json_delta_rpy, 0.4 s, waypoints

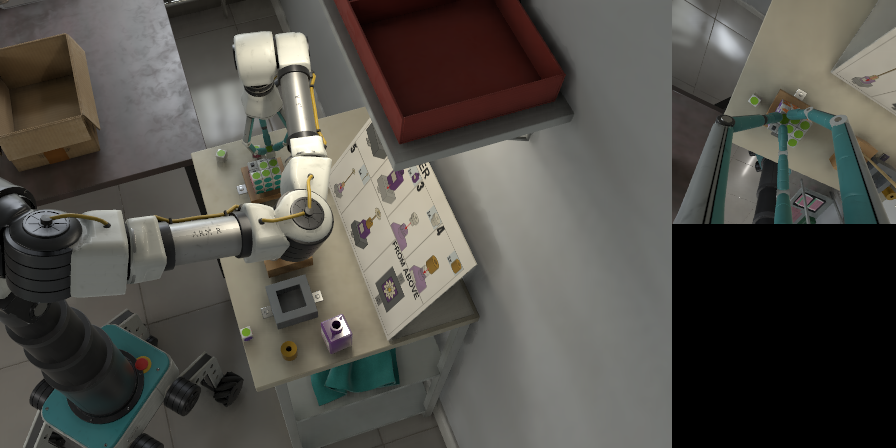R 558 -207 106, 0 0 -100, -68 -73 0, 12, tips 0 -10 198, 12 5 199, -14 6 199. Camera -162 -789 1389, 42 24 -87, 48 -88 -1

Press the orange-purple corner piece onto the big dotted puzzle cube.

{"arm": {"position": {"x": -0.5, "y": -0.9, "z": -11.8}, "rotation": {"roll": 0.0, "pitch": -0.1, "yaw": 0.3}, "grip": 0.00, "thumb": {"thumb_x": 0.0, "thumb_y": 3.5, "thumb_z": -1.2}, "index": {"index_x": -11.0, "index_y": -3.9, "index_z": -3.5}, "middle": {"middle_x": 10.9, "middle_y": -3.9, "middle_z": -3.4}}}
